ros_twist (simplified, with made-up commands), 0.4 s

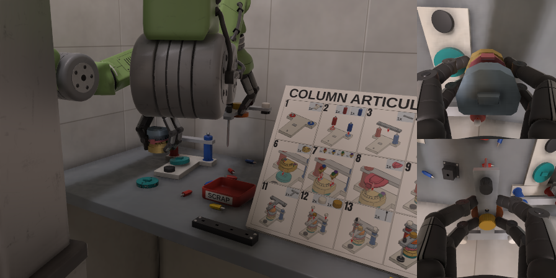R 576 -162 191, 25 -3 -97, 13 99 0, 22, tips 18 -18 146, 18 20 146, -18 19 146, -18 -18 146. L 617 63 62, 0 0 -100, 13 99 0, 45, tips 19 30 146, 18 -31 146, -18 -36 146, -18 36 146. Base. Camera -383 -356 364, 93 26 -25, 27 -96 1

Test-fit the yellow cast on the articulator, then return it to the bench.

right_twist: {linear: {x: 0.000, y: 0.001, z: 0.000}, angular: {x: 0.00, y: 0.00, z: 0.00}}
right_gripper: {position: 0.007}
right_thumb: {thumb_x: 0.000, thumb_y: 0.000, thumb_z: 0.000}
right_index: {index_x: 0.000, index_y: 0.000, index_z: 0.000}
right_middle: {middle_x: 0.000, middle_y: 0.000, middle_z: 0.000}
right_ring: {ring_x: 0.000, ring_y: 0.000, ring_z: 0.000}
left_twist: {linear: {x: 0.009, y: 0.099, z: -0.083}, angular: {x: 0.00, y: -0.01, z: 0.02}}
left_gripper: {position: 0.030}
left_thumb: {thumb_x: 0.000, thumb_y: 0.000, thumb_z: 0.000}
left_index: {index_x: 0.000, index_y: 0.000, index_z: 0.000}
left_middle: {middle_x: 0.000, middle_y: 0.000, middle_z: 0.000}
left_ring: {ring_x: 0.000, ring_y: 0.000, ring_z: 0.000}
cmd_vel: {linear: {x: 0.000, y: 0.000}, angular: {z: 0.000}}
